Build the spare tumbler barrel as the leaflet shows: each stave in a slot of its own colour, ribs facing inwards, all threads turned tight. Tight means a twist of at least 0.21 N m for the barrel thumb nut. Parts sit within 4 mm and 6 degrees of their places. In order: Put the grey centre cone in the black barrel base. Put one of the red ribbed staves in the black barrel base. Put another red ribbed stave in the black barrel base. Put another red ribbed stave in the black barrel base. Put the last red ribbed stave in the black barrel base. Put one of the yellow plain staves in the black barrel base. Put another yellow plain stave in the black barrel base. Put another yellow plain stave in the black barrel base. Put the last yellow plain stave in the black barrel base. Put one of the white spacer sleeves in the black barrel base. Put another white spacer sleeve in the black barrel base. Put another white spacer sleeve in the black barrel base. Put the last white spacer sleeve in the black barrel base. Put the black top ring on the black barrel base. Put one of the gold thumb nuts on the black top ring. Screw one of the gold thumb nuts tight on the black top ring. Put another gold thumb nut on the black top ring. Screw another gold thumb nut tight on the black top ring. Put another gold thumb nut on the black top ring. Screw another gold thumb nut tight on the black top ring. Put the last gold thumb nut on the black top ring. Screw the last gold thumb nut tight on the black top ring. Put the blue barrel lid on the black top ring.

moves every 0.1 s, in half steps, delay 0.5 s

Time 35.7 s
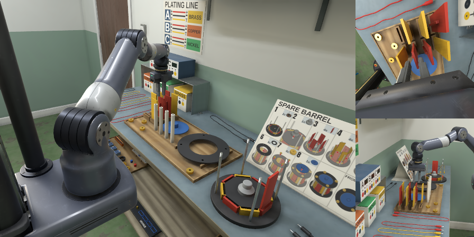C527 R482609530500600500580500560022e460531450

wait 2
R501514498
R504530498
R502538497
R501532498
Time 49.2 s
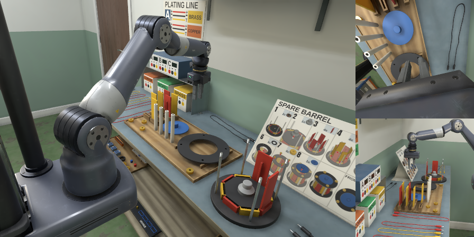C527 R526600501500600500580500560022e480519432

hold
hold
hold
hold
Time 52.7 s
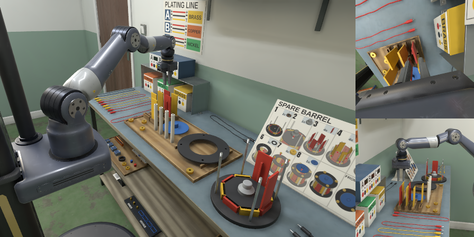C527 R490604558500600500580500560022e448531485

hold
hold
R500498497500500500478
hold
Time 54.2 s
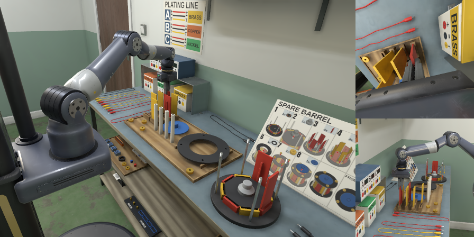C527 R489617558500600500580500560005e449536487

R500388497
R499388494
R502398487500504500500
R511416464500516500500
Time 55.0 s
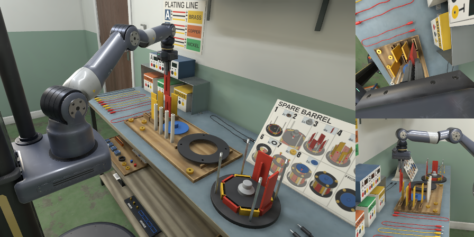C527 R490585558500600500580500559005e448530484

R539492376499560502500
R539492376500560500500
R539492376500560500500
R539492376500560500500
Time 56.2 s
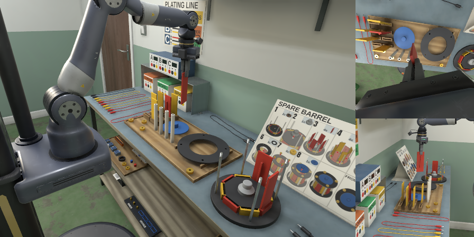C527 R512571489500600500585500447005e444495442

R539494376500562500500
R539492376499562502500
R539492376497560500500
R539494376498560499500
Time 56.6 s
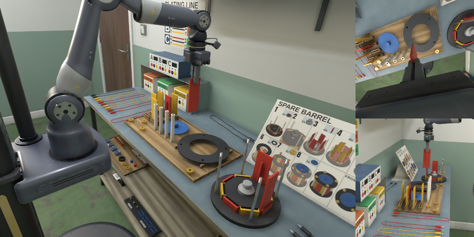C527 R520570462500600500553500415005e444493431

R538494377500560500500
R538496377500560500500
R539498376498562499500
R537500379498560499500
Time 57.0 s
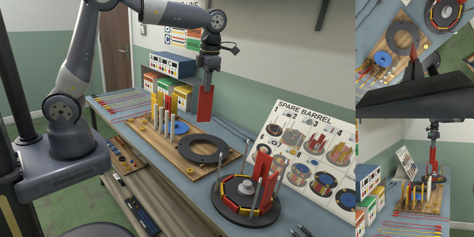C527 R529568435500600500508500400005e446493423

R536502383500558500500
R532504397500552500500
R526504415498542499500
R519502440497530500500
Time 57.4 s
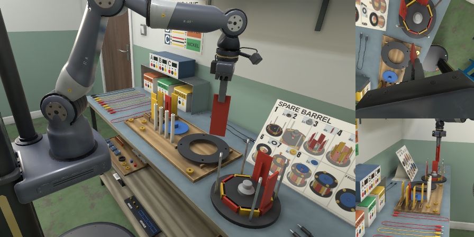C527 R537567408500600500463500407005e453495414

R512502459499520502500
R505500479500510500500
hold
hold
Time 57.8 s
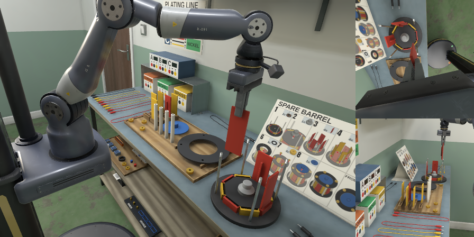C527 R545568385500600500429500430005e462502404

R498498503498500499500
hold
hold
hold
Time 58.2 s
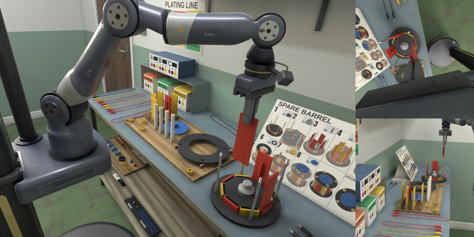C527 R547569377499600500420499440005e466506399

hold
R498500503
hold
hold
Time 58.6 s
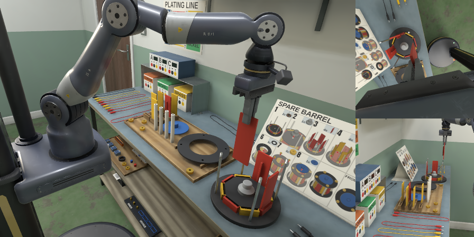C527 R547569377500600499420499440005e466506400

R497498500
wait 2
R497518500
R499542502
R499574502
R500596500
R498610499
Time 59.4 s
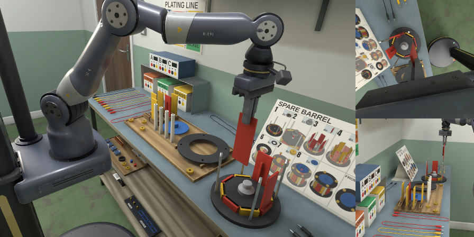C527 R547569377500600499420499440005e466506400

R497606500
R497590500
R499570502
R497548500
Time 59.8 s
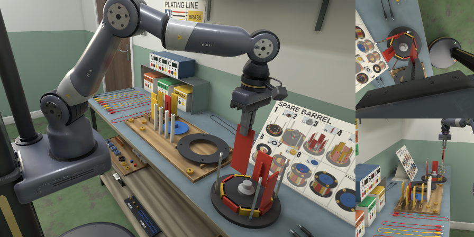C527 R547581378500600499420499440005e467506400

R497530500
R498514499
hold
hold
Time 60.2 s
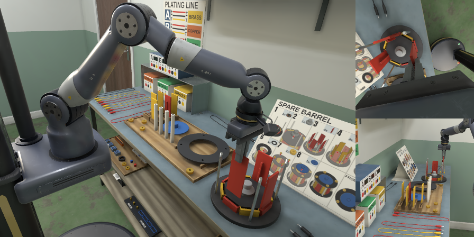C527 R547602378499600499420499440005e471511398

hold
R499498502
R499502502
R499504502
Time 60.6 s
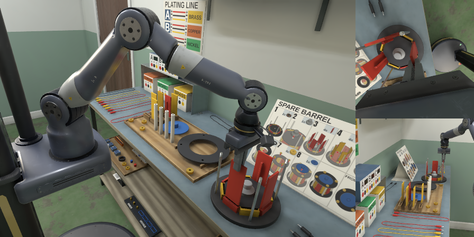C527 R547609377500600499420499440005e473513398

R500504500
R500504500
R499506502
R497508500
R498510499
R498510499
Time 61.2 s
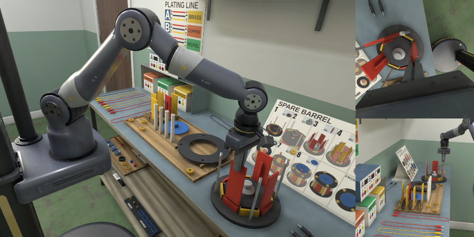C527 R547609378500600499420499440005e474514398

R498508499500500500500
R497508500
R497508500
R499508502
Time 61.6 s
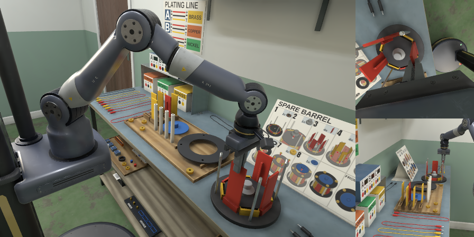C527 R547611378500600499420499440005e474514398

R500508500
R498508499
R497508500
R497506500
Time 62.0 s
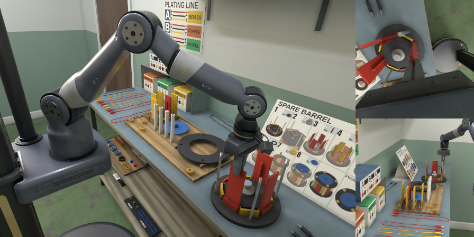C527 R547613378500600500420500439005e475515397

R497498500
hold
hold
hold
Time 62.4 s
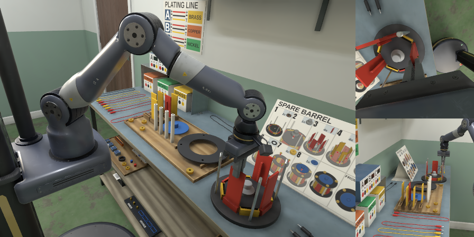C527 R547615378499600500420499439005e476516397

hold
hold
R500498500500500500510
R500498500500500500508
hold
R497500500
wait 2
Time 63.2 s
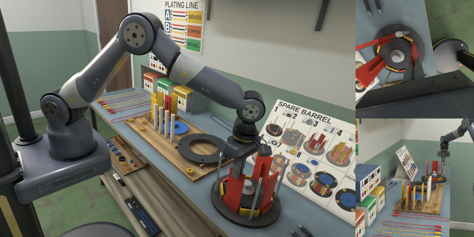C527 R547616378500600500420500439005e476516397

R497494500
R497478500
R499456502
R497436508
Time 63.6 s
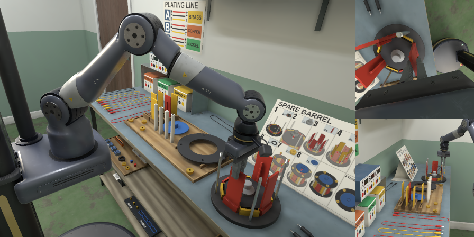C527 R547616378500600500420500439013e476516397

R490428520
R479438554
R466456589502500501503
R459476613
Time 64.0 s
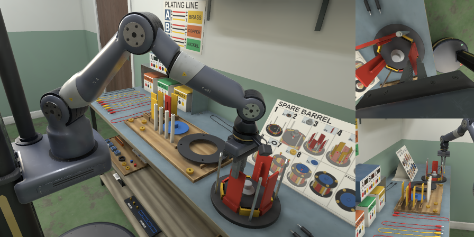C527 R547614378500600500420499439013e475515397

R456492621
R455500625
R455502625
R453502624
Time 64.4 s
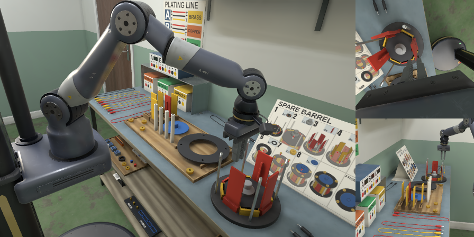C527 R545601383500600500420500440013e469509401

R455504622
R455504622
R455506625502500501503
R456504623
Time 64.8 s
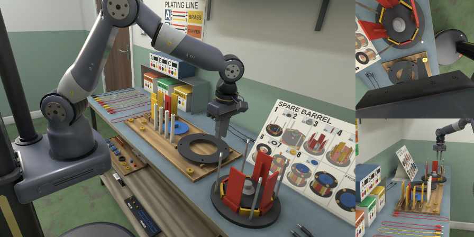C527 R536598409500600500420500439016e461501413

R455506622
R455506622
R455506622
R456504621
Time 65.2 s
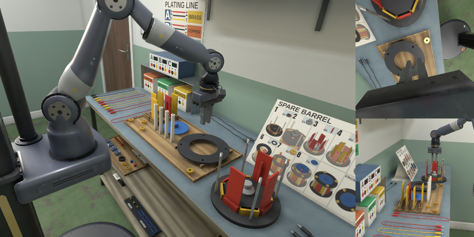C527 R527599435500600499420499439016e455497423

R455504622503502500500
R455506622
R456506623502500501503
R456506621
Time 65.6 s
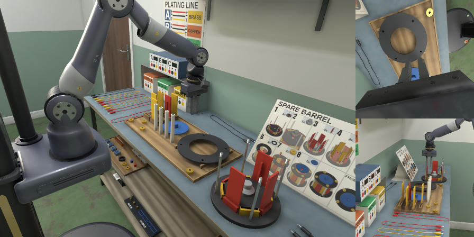C527 R517600463499600499420499440019e452497434

R456504621
R456504621
R458506617
R462510601
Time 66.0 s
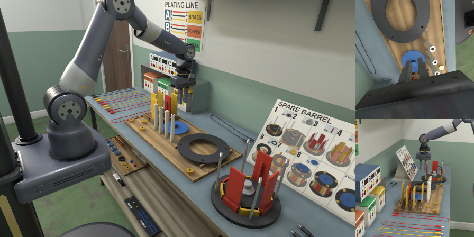C527 R508601490500600500420500440019e450500446

R469514581
R479518554
R488520531
R496512512
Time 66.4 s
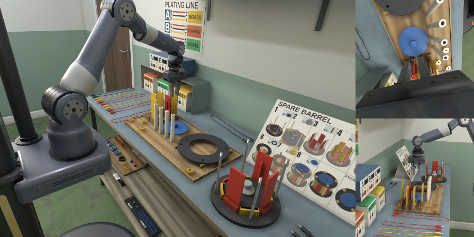C527 R498603516499600500420499440022e449506460

hold
hold
hold
hold
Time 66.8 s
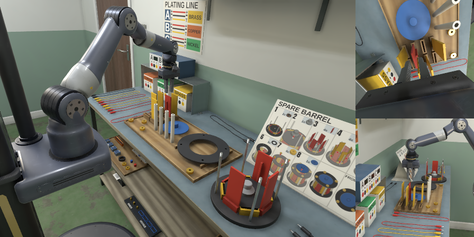C527 R492606535499600499420499440022e448514471

hold
R500498493
hold
hold
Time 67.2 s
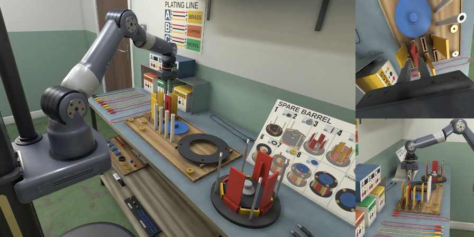C527 R491608537499600500420500440022e448516472

hold
R500516497
R500534497
R500542497
R500536497
